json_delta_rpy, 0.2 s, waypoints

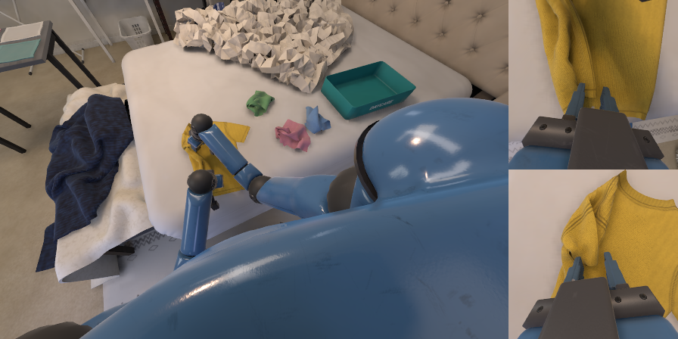R 647 -11 30, 39 21 -90, 47 -88 0, 41. L 432 -13 19, 37 -14 -92, -34 -94 0, 31. Base. Camera 88 -29 691, 42 -22 -88, -45 -89 0

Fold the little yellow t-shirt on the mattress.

{"right": {"position": {"x": 0.0, "y": -0.1, "z": 0.0}, "rotation": {"roll": 0.1, "pitch": -0.1, "yaw": 0.0}, "grip": 0.24}, "left": {"position": {"x": 1.0, "y": 1.8, "z": 0.0}, "grip": 0.21}, "base": {"forward": 0.1, "left": 0.0, "turn_left": 0.0}}
